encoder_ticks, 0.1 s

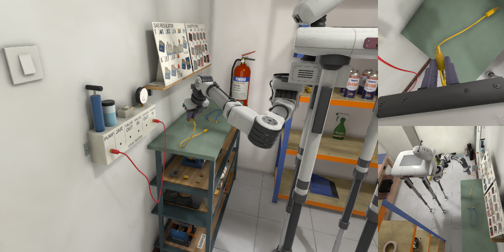R joints -89 85 75 129 -94 -76 -6, 656 99 977, 40 -28 -87, -57 -82 1, 15. Torso joints 617. Base. Camera 212 1122 1392, 37 -85 -38, -91 -41 1
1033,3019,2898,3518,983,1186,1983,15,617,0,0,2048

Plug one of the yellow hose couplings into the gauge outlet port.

1005,3039,2888,3490,1002,1184,1929,0,620,0,0,2048
